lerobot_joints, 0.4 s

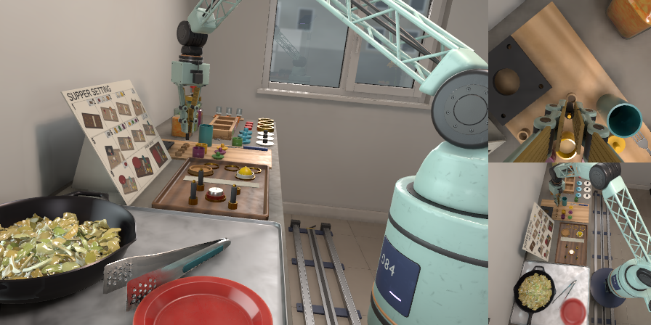R joints 59 55 70 0 55 1, 530 -831 91, 0 0 -100, -87 -50 0, 12. Torso joints 145. Base. Camera 596 599 385, -20 -94 -28, -98 18 9
{"j1.pos": 59.0, "j2.pos": 54.8, "j3.pos": 69.9, "j4.pos": 0.1, "j5.pos": 55.2, "j6.pos": 0.9, "grip.pos": 7, "t1.pos": 145.0, "forward.pos": 0.0, "left.pos": 0.0, "turn_left.pos": 0.0}

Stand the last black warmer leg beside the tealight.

{"j1.pos": 57.2, "j2.pos": 47.1, "j3.pos": 84.5, "j4.pos": 0.1, "j5.pos": 48.7, "j6.pos": 2.7, "grip.pos": 5, "t1.pos": 145.0, "forward.pos": 0.1, "left.pos": 0.2, "turn_left.pos": 0.0}
